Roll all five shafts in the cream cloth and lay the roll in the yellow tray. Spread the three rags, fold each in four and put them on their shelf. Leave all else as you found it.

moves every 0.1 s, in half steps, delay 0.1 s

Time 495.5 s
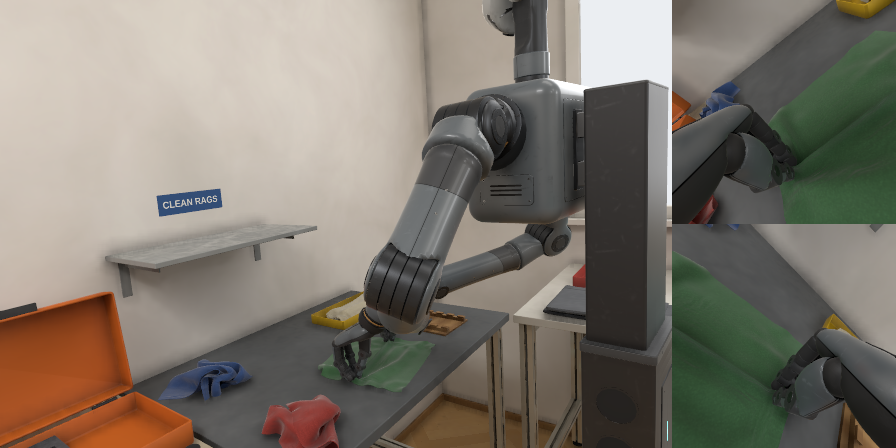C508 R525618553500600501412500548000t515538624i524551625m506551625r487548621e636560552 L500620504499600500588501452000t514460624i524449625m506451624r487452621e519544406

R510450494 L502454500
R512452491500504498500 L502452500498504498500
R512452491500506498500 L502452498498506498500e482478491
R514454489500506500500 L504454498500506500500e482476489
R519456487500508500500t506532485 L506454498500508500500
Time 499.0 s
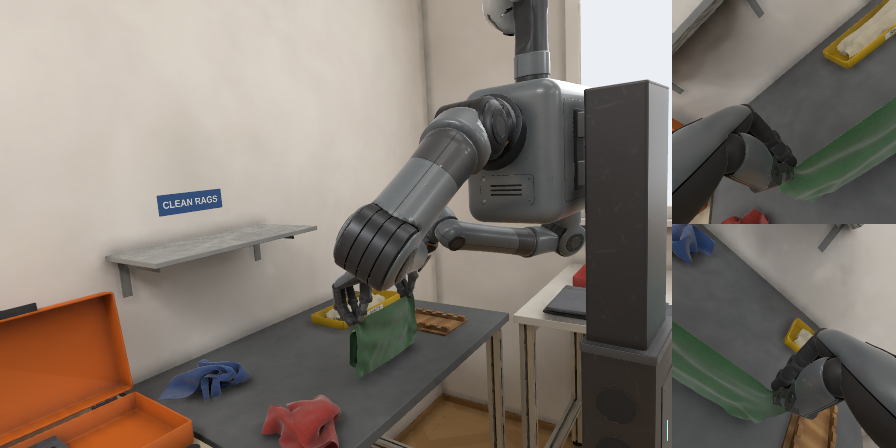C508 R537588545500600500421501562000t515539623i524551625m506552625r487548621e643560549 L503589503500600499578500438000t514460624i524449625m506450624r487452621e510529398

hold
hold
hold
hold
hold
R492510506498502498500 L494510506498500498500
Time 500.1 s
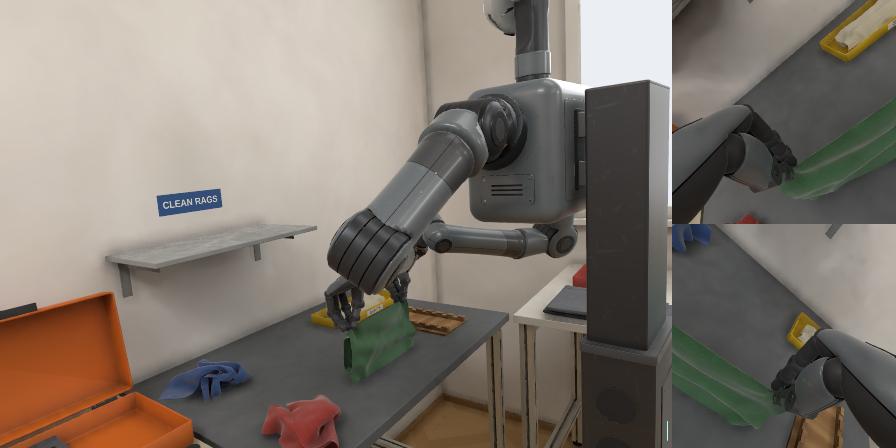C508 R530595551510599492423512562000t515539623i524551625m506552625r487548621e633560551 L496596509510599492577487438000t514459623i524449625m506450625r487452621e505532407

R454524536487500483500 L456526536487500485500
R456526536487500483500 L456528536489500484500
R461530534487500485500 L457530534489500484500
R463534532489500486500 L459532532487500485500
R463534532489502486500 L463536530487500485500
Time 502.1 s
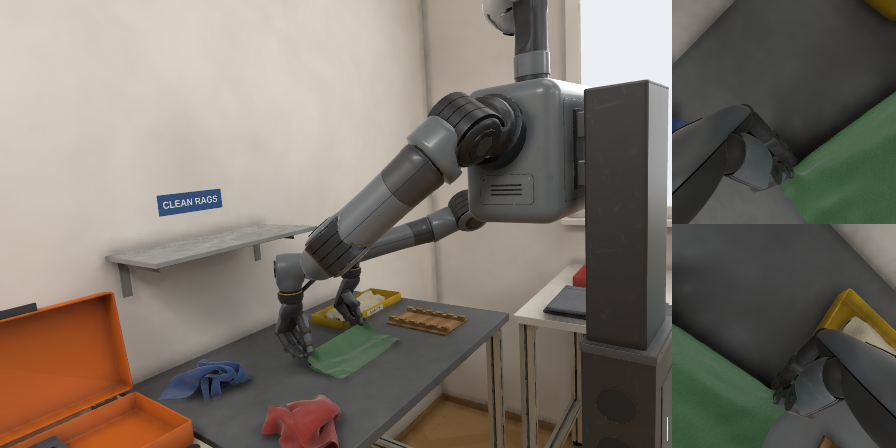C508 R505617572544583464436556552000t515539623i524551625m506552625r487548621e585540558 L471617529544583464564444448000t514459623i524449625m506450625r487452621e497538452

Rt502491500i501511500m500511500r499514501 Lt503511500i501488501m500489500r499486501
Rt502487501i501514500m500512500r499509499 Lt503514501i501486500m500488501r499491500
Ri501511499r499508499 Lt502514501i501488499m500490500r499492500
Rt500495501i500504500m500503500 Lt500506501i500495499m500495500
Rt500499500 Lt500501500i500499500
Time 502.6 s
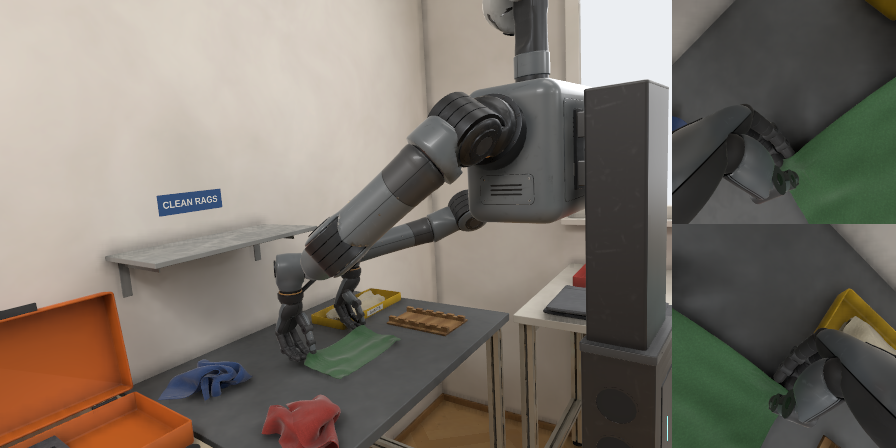C508 R505617572544583464436556552021t517528624i525566625m506565625r486564620e586540559 L471617529544583464564444448021t517472623i525434624m506435624r486436621e497538452

Ri500499500 Li500501500
R500498500
R498496502 L498498502i500501500
R496494504 L496494504
R496492504 L496490506
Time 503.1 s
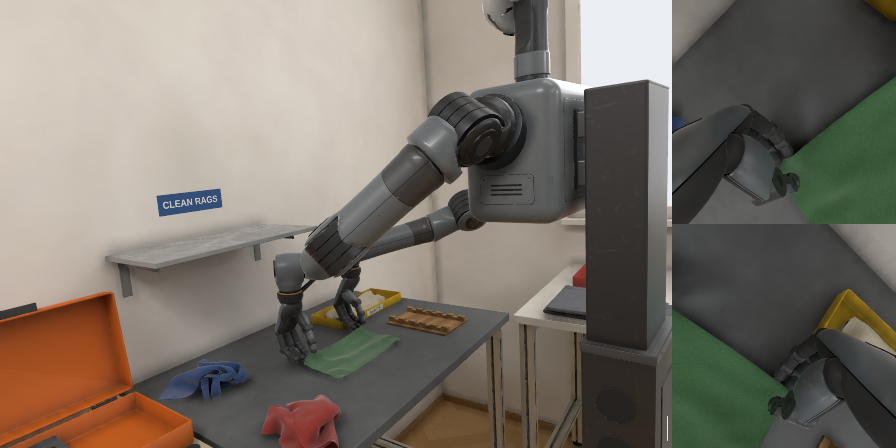C508 R504616572544583464436556552020t517529624i525565625m506565625r486565621e585539559 L470617530544583464564444448020t517472623i525435625m506435625r486435621e496537452

R494486506502500502500 L494484506
R492480506 L492480506502500502500
R496486504502500502500 L494486504
hold
hold
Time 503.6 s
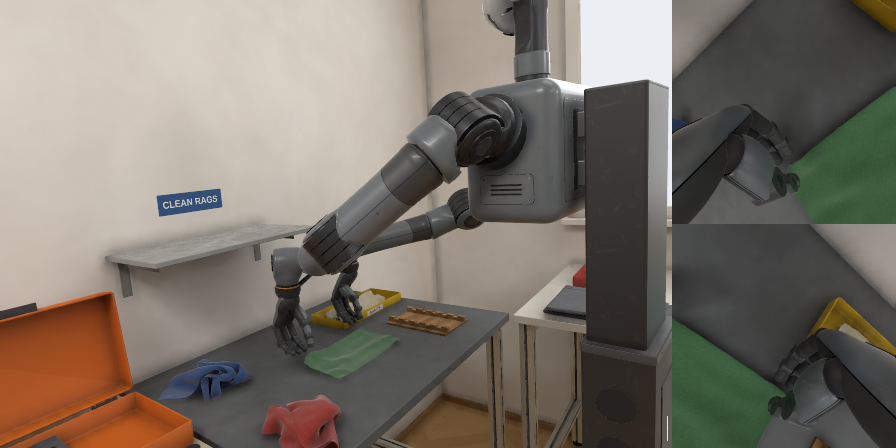C508 R503613573543584466435555553020t517529624i525565625m506565625r486565621e585539560 L469614531543583465565445448020t517472623i525435625m506435625r486435621e496536452

hold
R502496500502500502500t500496500i500504500m500504500r500503500 L504494502504502504500t500503500i500496500m500497500r500496500
R504488500506500506500 L506486502508504508500
R506480500508498510500 L508480500510504510500m500497500
R510476498509498514500 L510476498512506510500
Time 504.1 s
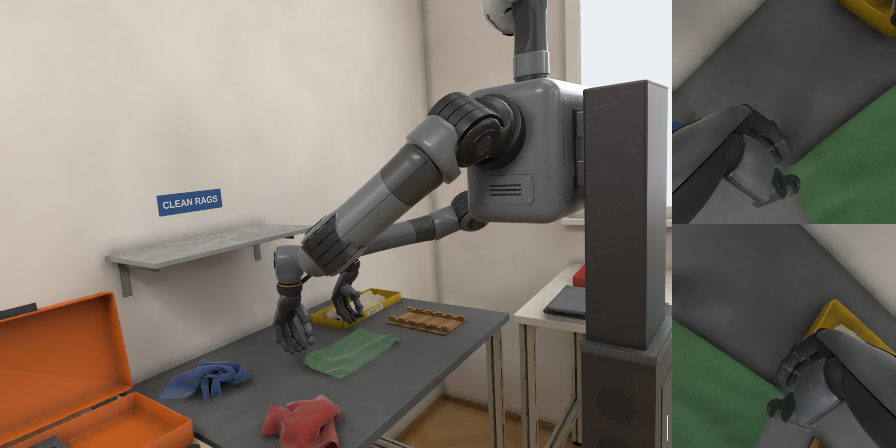C508 R503610573538588470432548555028t517525624i525569625m506569625r486568621e590542561 L470611531537588469567452443027t517474623i525431625m506432625r485431621e495536448

R514472501513500517500 L510474496513510515500
R520470503513500517500 L512472497515512517500
R532470507513500517500 L518474499515518513500
R544472512513500515500 L522482501516524509500e495490466
R553476514511500514500 L524490503512528507500
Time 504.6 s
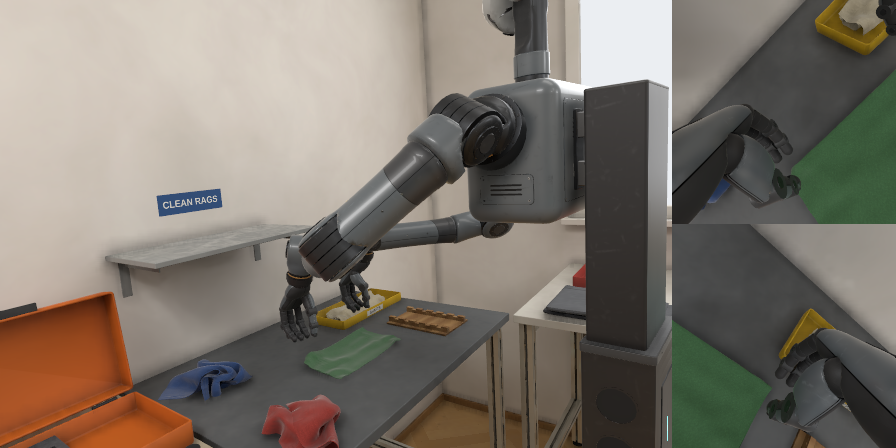C508 R510603575524595481426531559028t517525624i526569625m506569625r485568621e608548566 L473605531522595476562468428027t517475623i526431625m506431625r485431621e495535437

R557478516509500512500 L524496505510530504500
R559480519509500512500 L524498505510530502500
R559480519510500510500 L524498503510530502500
R559482519510498510500 L524498501510530502500
R559482519510498510500e578494507 L524498503510530502500
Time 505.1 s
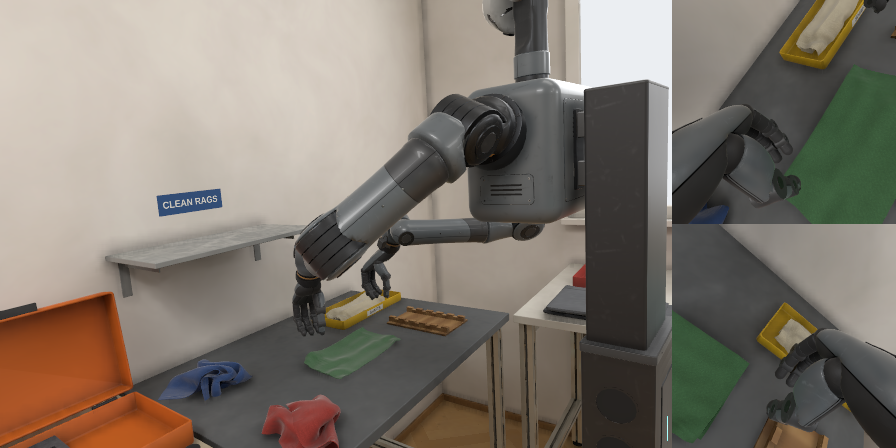C508 R526597581512599490423516562028t517525624i526569625m506569625r485568621e630551568 L479604532512597480539477411027t517475623i526431625m506431625r485431621e495534432

R559482519510500510500e578490505 L524498503510530502500
R557482518510500510500 L524498503508530502500
R553484516508500510500 L522498503508530502500
R545486514506500508500 L524498505510530502500
R534490509506500506500 L524498503510530502500
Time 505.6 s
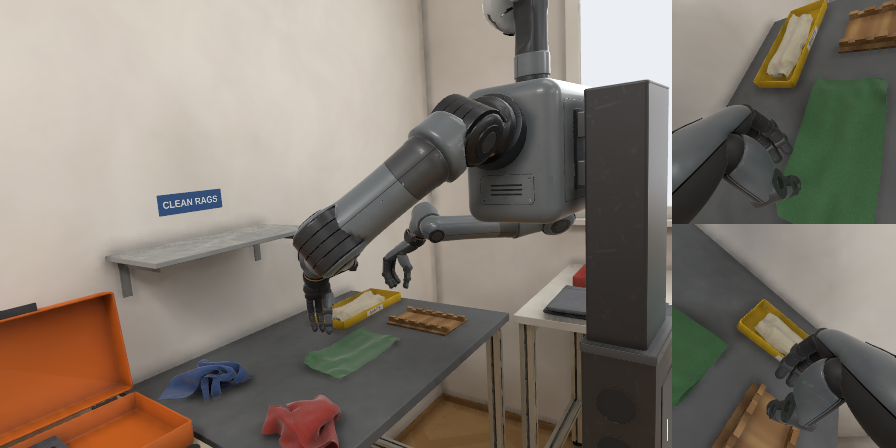C508 R541592586502600499422502562028t517525624i526569625m506569625r485568621e649548567 L486604534504599487510487401027t517475623i526431625m506431625r485431621e494532430

R522492507504500504500 L522500501510530502500
R512496503502500502500 L522498503510530502500
L522500503508530502500
L522502505508530502500
L522508507508530500500
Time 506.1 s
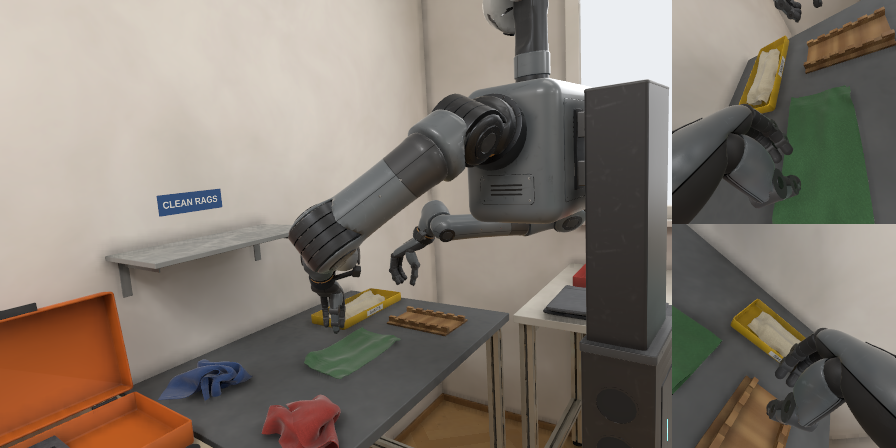C508 R543591586500600500422500562028t517525624i526569625m506569625r485568621e653547567 L492604535499600495481495402027t517475623i526431625m506431625r485431621e492529429

L522514509506532498500
L522516511504532498500
L522520511502532498500
L519520513502530498500
L518520511504528500500
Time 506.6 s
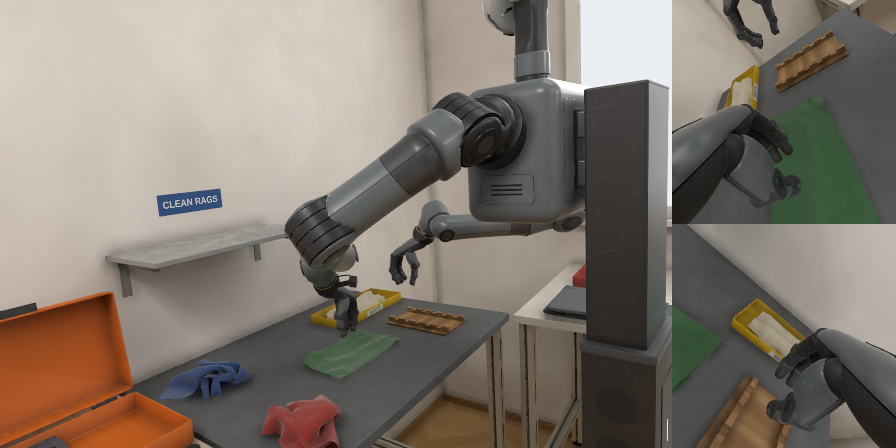C508 R543591586500600500422500562028t517525624i526569625m506569625r485568621e653547567 L498609538499600499453498412027t517475623i526431625m506431625r485431621e490528435

R500500500 L516518509504526500500
R500500500 L514514507502522498500
L510512506500516498500
L508508506500512500500
L506506504500508500500
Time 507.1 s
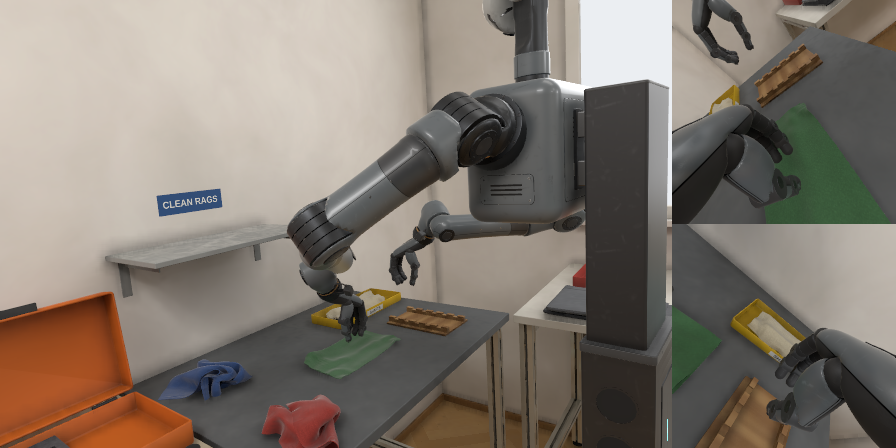C508 R543591587500600500422500562028t517525624i526569625m506569625r485568621e653547567 L500613540500600500439500420027t517475623i526431625m506431625r485431621e491530441

L502502500500504500500
L500500500
hold
hold
L498510500502500500500
L496520502
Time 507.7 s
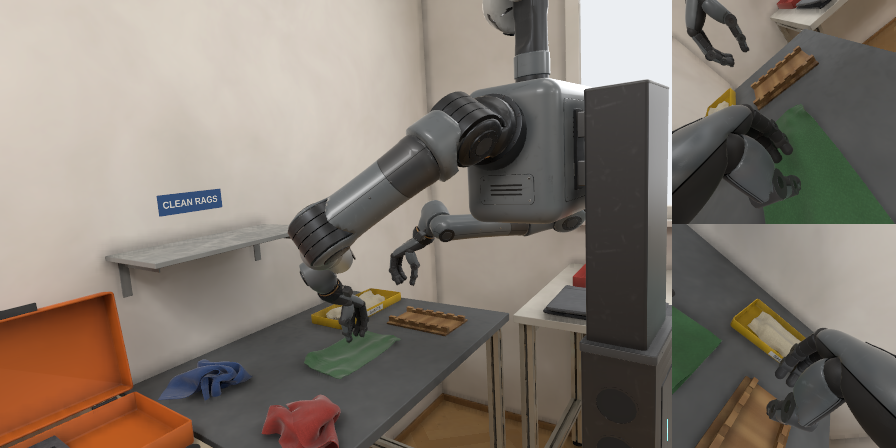C508 R543591586500600500422500562028t517525624i526569625m506569625r485568621e653547567 L501613540500600500438500422027t517475623i526431625m506431625r485431621e491530442

L496526504500502498500
L494528504
L494524504
L496520502502500500500
L498512502
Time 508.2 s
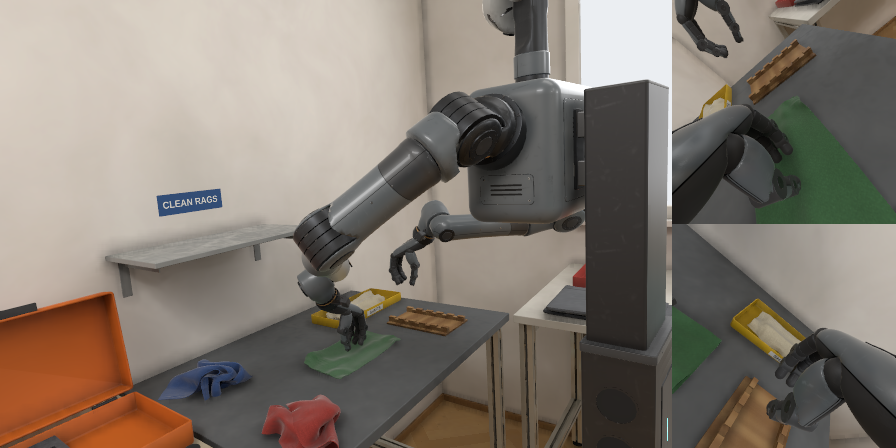C508 R543591587500600500422500562028t517525624i526569625m506569625r485568621e653547567 L499621541501600501437501422027t517475623i526431625m506431625r485431621e493534445

L500504500
hold
hold
hold
L500508500
L500514500
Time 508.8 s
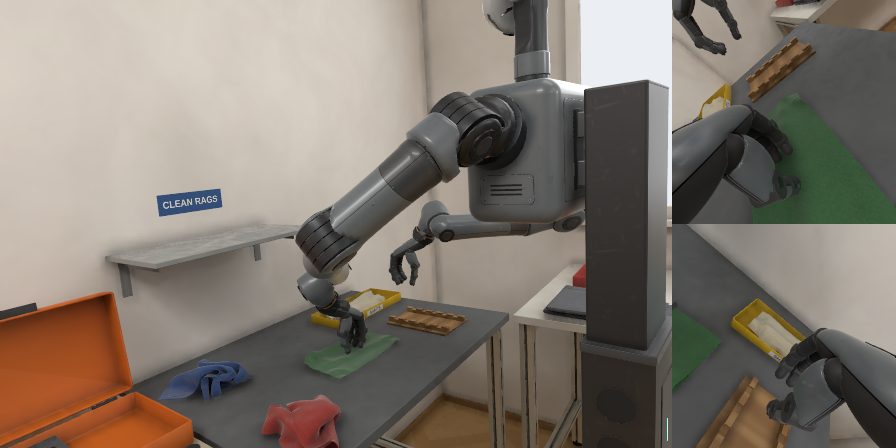C508 R543591586500600500422500562028t517525624i526569625m506569625r485568621e653547567 L499622541501600501437502422027t517475623i526431625m506431625r485431621e494534446

L502514500
L502512498
L500512498
L500510498
L500508498t500500501
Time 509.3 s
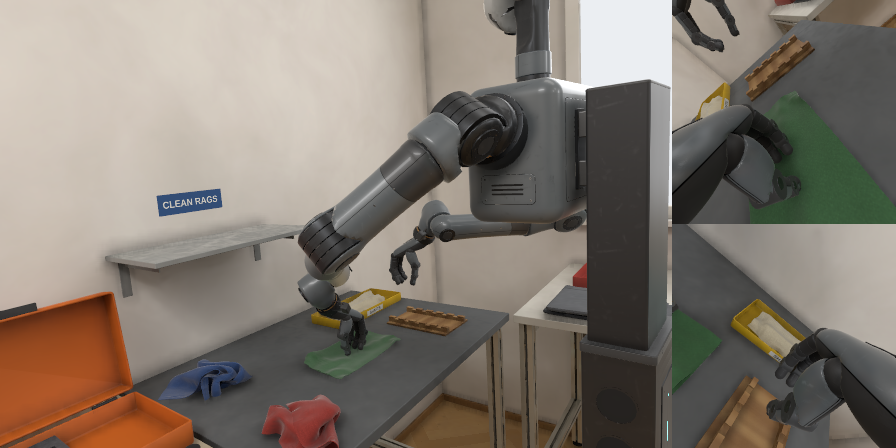C508 R543591586500600500422500562028t517525624i526569625m506569625r485568621e653547567 L499623542500600501437501422027t517475623i525431625m506431625r485431621e494535446

hold
hold
hold
hold
L500510498498500500500
L500508498
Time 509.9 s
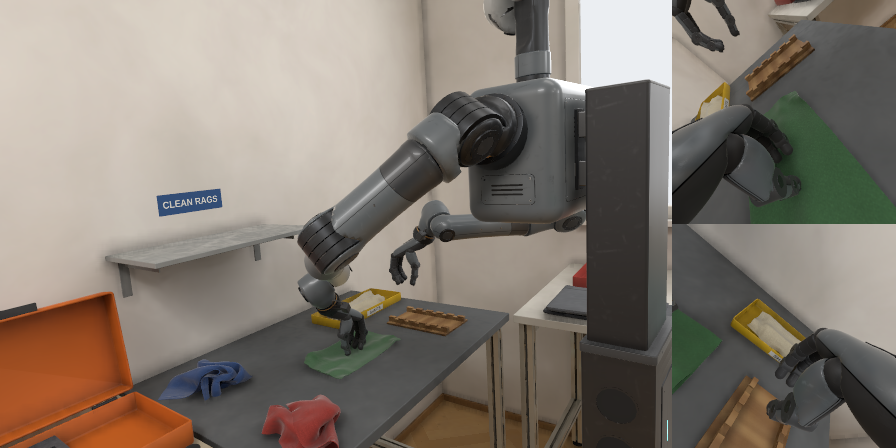C508 R543591586500600500422500562028t517525624i526569625m506569625r485568621e653547567 L499622542500600501437500422027t517475624i526431625m506431625r485431621e494534446

hold
Lt500494500i500505500m500505500r501506500
L500508498
Lt500494500i500505500m500505500r501506500
Lt500493500i500505500m500505500r501506499
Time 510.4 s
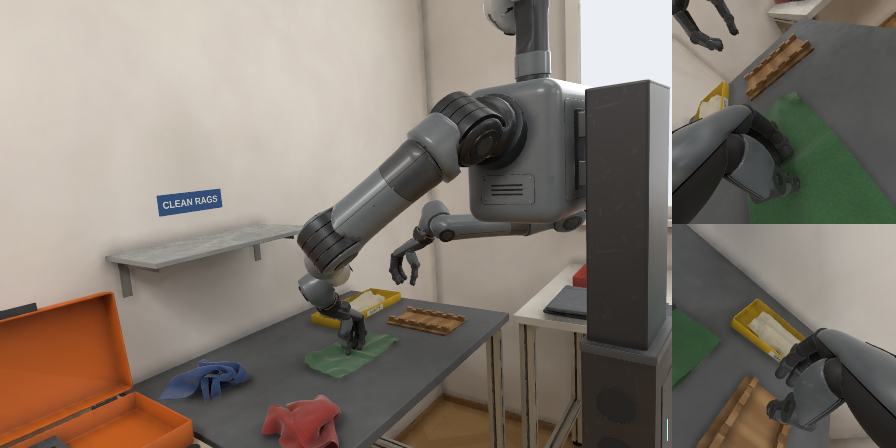C508 R543591586500600500422500562028t517525624i526569625m506569625r485568621e653547567 L499622541500600500437500422019t516471624i525436625m506436625r486437621e494534446

Li500505500m500505500r501506499
Lt501497499i499506500m500505500r501506500
L500508500i499506500m500506500r500505500
Li499506500m500506500r500505500
L500506498i499507500m500506500r500505500
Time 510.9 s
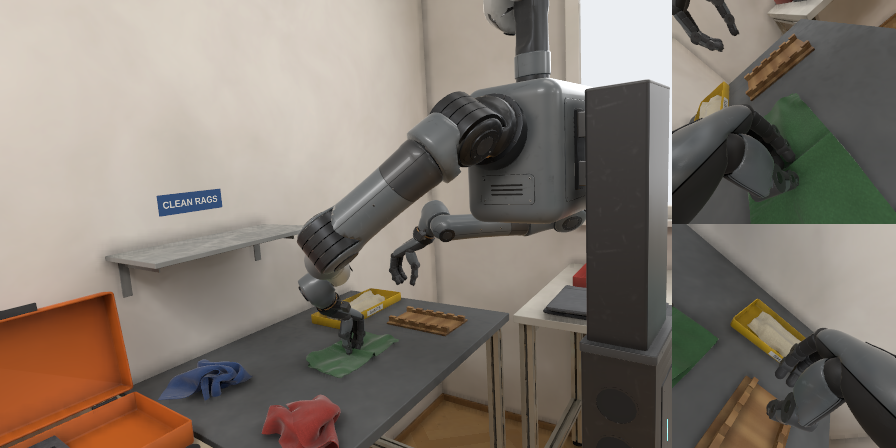C508 R543591586500600500422500562028t517525624i526569625m506569625r485568621e653547567 L499622542500600501437501422007t517468624i524444625m506445625r487447621e494535446

L498508496i499507500m500506500r500505500
Li499508498m500506499r500505500
Lt500499500i500504499m500501499
Lt501487496i499507497m500503498
L498508498t502476492i499513495m500506497
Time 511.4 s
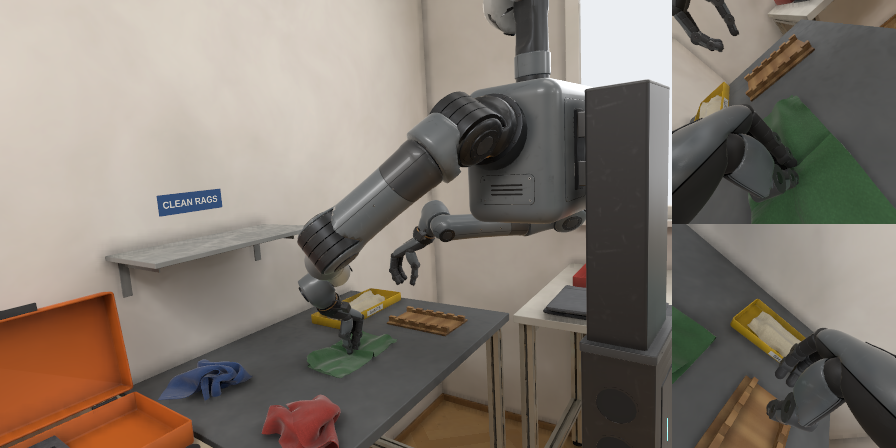C508 R543591586500600500422500562028t517525624i526569625m506569625r485568621e653547567 L499623542500600501437501422000t517465623i524451624m506450624r487452621e494535446

L500508498t504469487i499518492m500508496
hold
Lm500508496
Lt505471487i499518491
L500508498
Lt505471487i498519491m500509496
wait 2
L498510498t505470487
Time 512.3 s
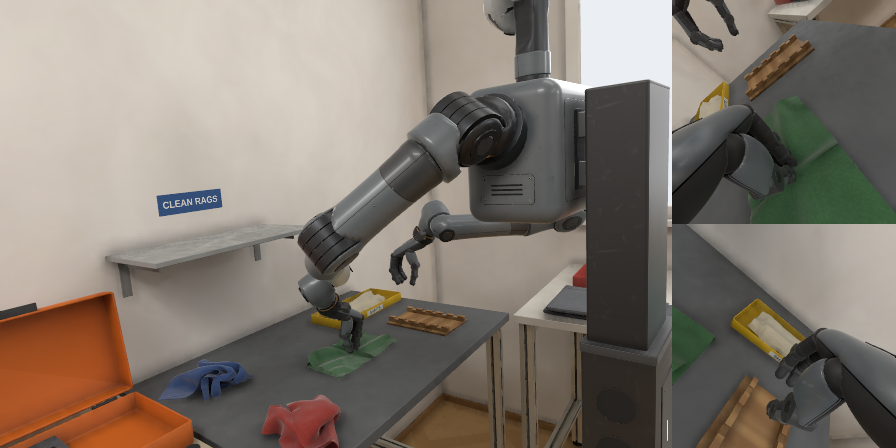C508 R543591586500600500422500562028t517525624i526569625m506569625r485568621e653547567 L499623542500600501437501422000t516464623i524452624m506452624r487452621e494535446

hold
hold
L498508498
hold
hold
hold
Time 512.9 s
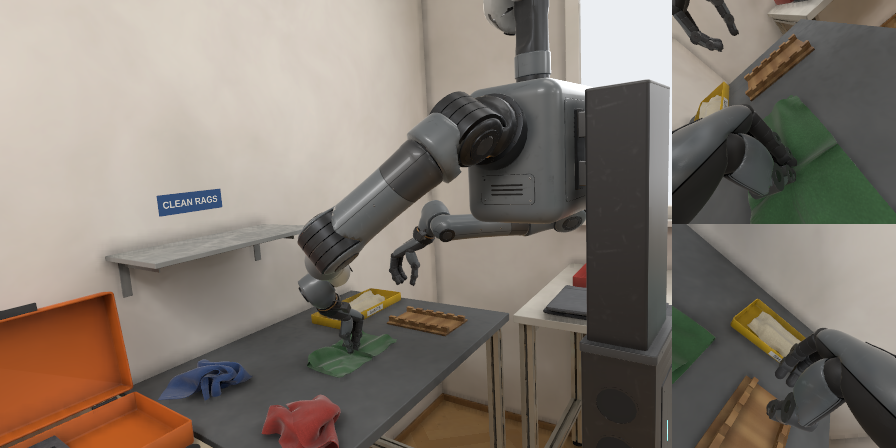C508 R543591586500600500422500562028t517525624i526569625m506569625r485568621e653547567 L499623542500600501437501422000t516463623i524451624m506452624r487452621e494535446

hold
L498498498
L500486498
L500470500m500509495
L500458500
L500454500
L500454500
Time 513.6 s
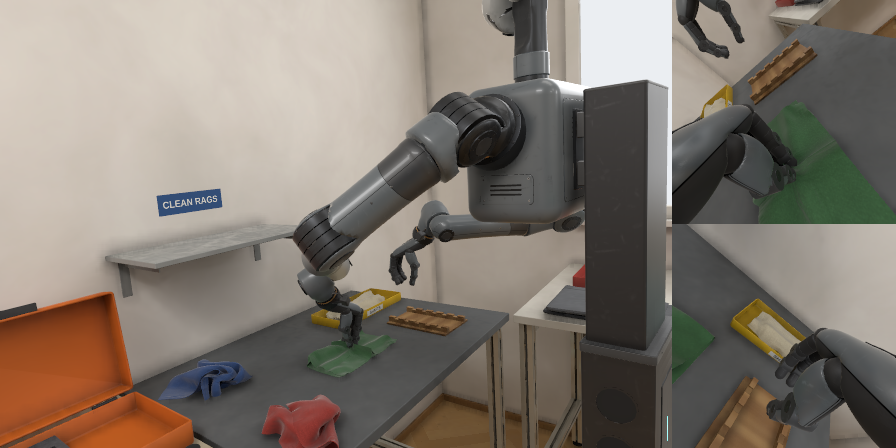C508 R543591587500600500422500562028t517525624i526569625m506569625r485568621e653547567 L499616541500600501437500422000t516463623i524451624m506452624r487452621e492531443

L498454500
L500456500
L500456500
L500454500
L500454500
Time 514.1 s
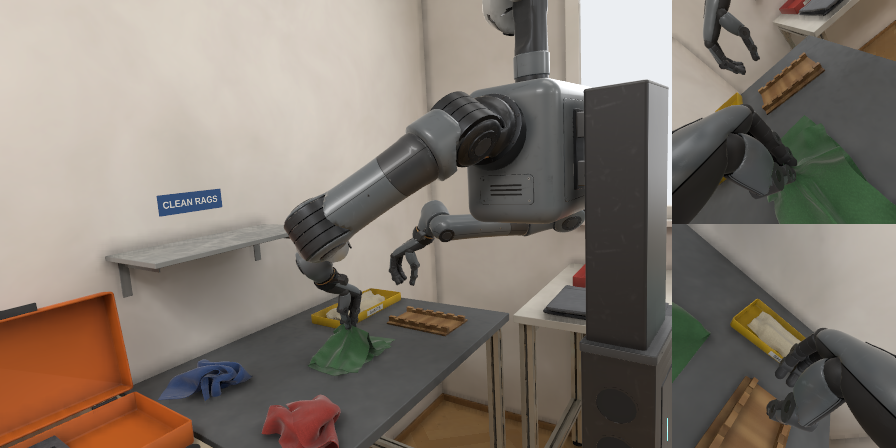C508 R543591587500600500422500562028t517525624i526569625m506569625r485568621e653547567 L499603541500600500437500422000t516463623i524451624m506452624r487452621e489526440

L500456500
L500456500498500500500
L500454500
L500458500e488474495
L500462500
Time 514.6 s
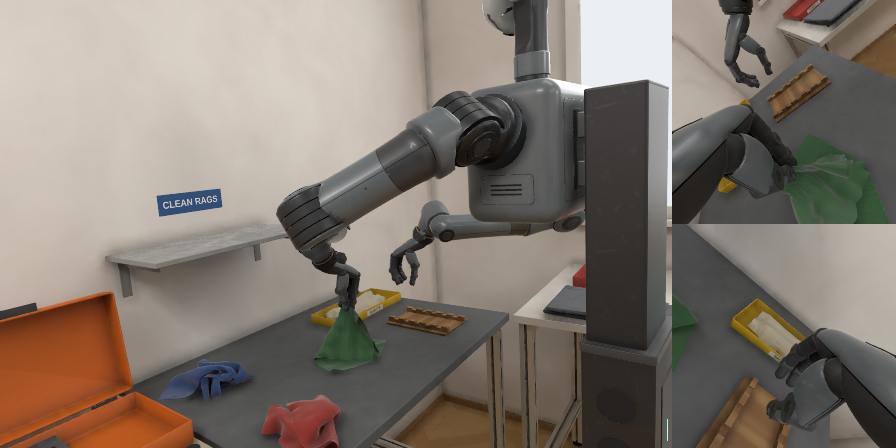C508 R543591587500600500422500562028t517525624i526569625m506569625r485568621e653547567 L499591541500600500437500422000t516463623i524451624m506452624r487452621e486521438

L500470500
L500478500
L500488500
hold
hold
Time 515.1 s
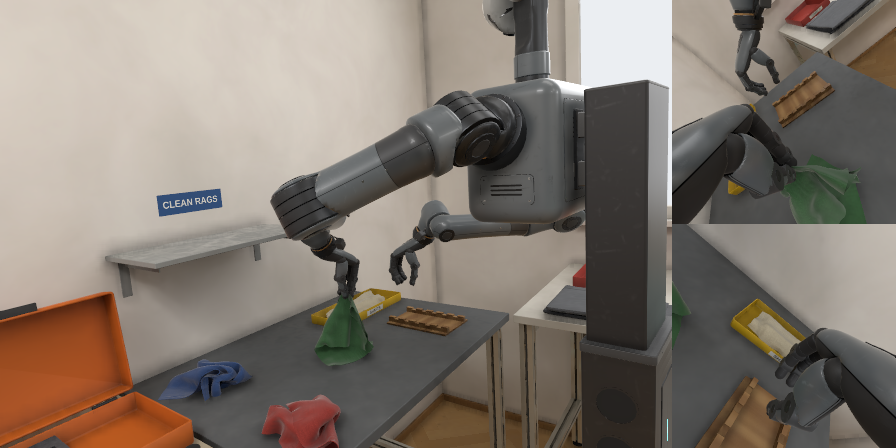C508 R543591586500600500422500562028t517525624i526569625m506569625r485568621e653547567 L499585542500600500437500422000t516463623i524451624m506452624r487452621e485518438

hold
hold
hold
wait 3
L492508506500498500500
L483516513500494500500
